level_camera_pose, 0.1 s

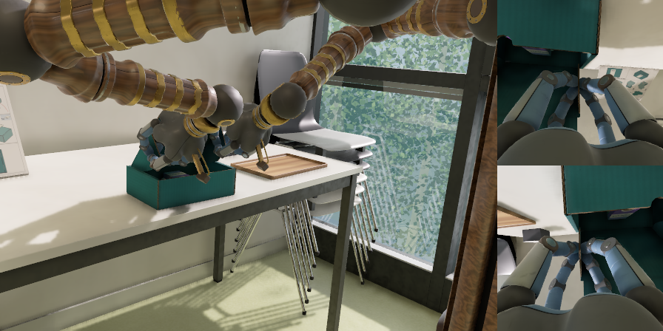R -59 258 1233, -55 53 65, -76 -65 -12, 3, tips 0 -12 174, 11 1 173, 1 11 174, -10 -1 173. L -213 263 1093, -60 53 60, -18 64 -74, 0, tips 0 7 176, 15 -1 174, 2 -13 174, -11 -1 172. Base. Camera 1128, 2 24 97, 100 -6 0
R485565558445553565424435488003t500500500i500500500m500500500r500500500 L447566523440553560482564426000t500500500i500500500m500500500r500500500 B500500500

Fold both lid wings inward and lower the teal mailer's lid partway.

R485565559445552565425435488000t502516489i472498479m498472478r524508482 L447566523439551561482565426000t500477482i482516487m487517488r523500483
